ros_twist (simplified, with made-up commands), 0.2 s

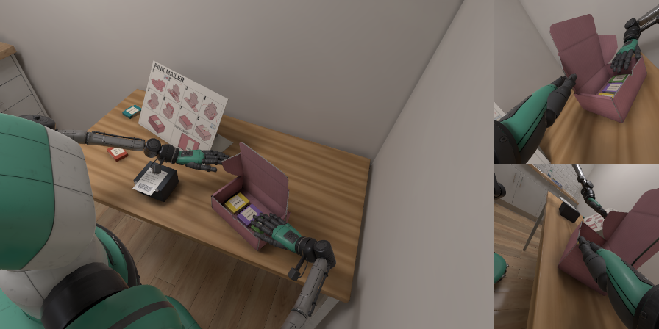R 496 -136 18, -3 32 -95, 0 95 32, 27, tips 55 106 70, 27 144 97, 5 154 102, -18 145 97, -40 123 85. L 490 190 88, 27 -43 -86, -72 50 -47, 30, tips 55 -104 75, 26 -145 95, 4 -153 102, -18 -145 97, -40 -122 86. Base. Camera 73 -373 937, 50 45 -74, 71 -70 6

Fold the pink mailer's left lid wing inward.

right_twist: {linear: {x: 0.000, y: 0.000, z: 0.000}, angular: {x: 0.00, y: 0.00, z: 0.00}}
right_gripper: {position: 0.035}
right_thumb: {thumb_x: -0.005, thumb_y: -0.002, thumb_z: 0.001}
right_index: {index_x: 0.000, index_y: 0.000, index_z: 0.000}
right_middle: {middle_x: 0.000, middle_y: 0.000, middle_z: 0.000}
right_ring: {ring_x: 0.000, ring_y: 0.000, ring_z: 0.000}
right_little: {little_x: 0.000, little_y: 0.000, little_z: 0.000}
left_twist: {linear: {x: -0.027, y: -0.106, z: 0.004}, angular: {x: 0.00, y: 0.00, z: 0.00}}
left_gripper: {position: 0.029}
left_thumb: {thumb_x: 0.000, thumb_y: 0.000, thumb_z: 0.000}
left_index: {index_x: 0.003, index_y: 0.006, index_z: 0.000}
left_middle: {middle_x: 0.000, middle_y: 0.000, middle_z: 0.000}
left_ring: {ring_x: 0.000, ring_y: 0.000, ring_z: 0.000}
left_little: {little_x: 0.000, little_y: 0.000, little_z: 0.000}
cmd_vel: {linear: {x: 0.000, y: 0.000}, angular: {z: 0.00}}
